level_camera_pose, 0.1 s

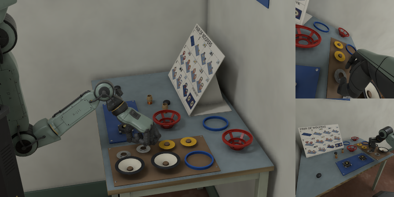R -62 971 1425, 3 100 -1, 94 -3 -33, 19, tips 22 30 129, 23 83 130, 8 53 90, -13 48 80. Base. Camera 999, -2 48 88, 100 5 0
R484743606503600499594497467019t500500500i500500500m500500500r500500500 B500500500

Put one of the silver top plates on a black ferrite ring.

R484747606503600499593497464018t500500499
